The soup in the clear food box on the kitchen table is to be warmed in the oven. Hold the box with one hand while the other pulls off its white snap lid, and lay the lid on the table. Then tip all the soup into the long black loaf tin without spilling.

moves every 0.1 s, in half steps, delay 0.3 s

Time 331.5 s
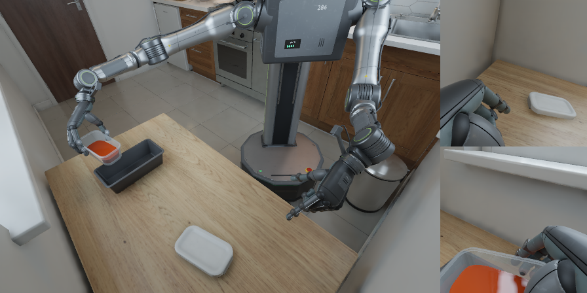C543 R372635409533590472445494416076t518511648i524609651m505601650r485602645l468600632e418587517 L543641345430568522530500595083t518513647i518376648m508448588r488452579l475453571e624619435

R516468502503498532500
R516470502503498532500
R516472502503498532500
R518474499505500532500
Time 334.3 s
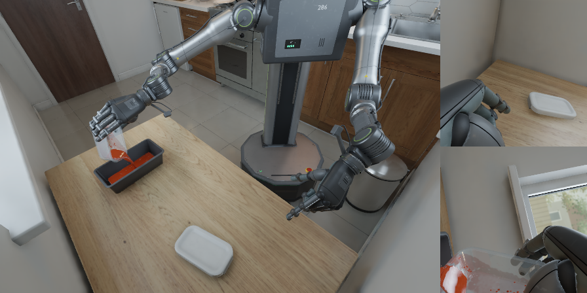C543 R393622406419557488484458411076t518511648i524609651m505600650r485601645l468601631e428615520 L543641345430568522530500595083t518513647i518376648m508448588r488452579l475453571e624619435

R540502499505502538500
R532502499505502530500
R524500499503500520500
R514500500500500512500
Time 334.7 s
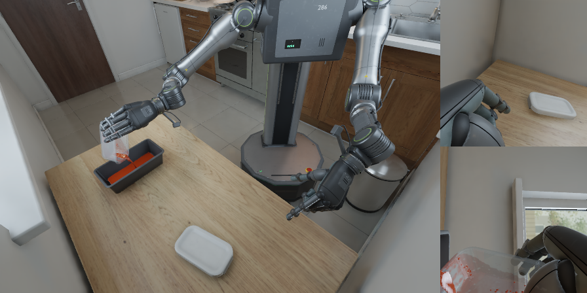C543 R400623405407536490494458409076t518511648i524609651m505600650r485601645l468601631e438630518 L543641345430568522530500595083t518513647i518376648m508448588r488452579l475453571e624619435

R506498502500500506500
hold
R502496502
hold
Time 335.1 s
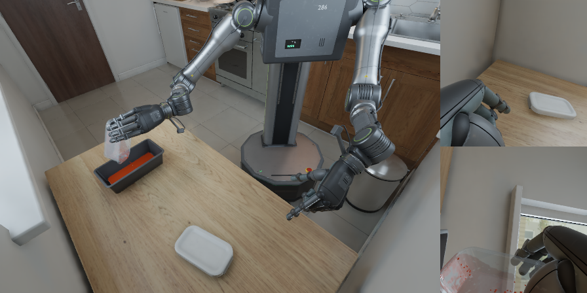C543 R403623405404526490498459409076t518511648i524609651m505600650r485601645l468601631e443635517 L543641345430568522530500595083t518513647i518376648m508448588r488452579l475453571e624619435

hold
hold
hold
Rt500525498r500498500
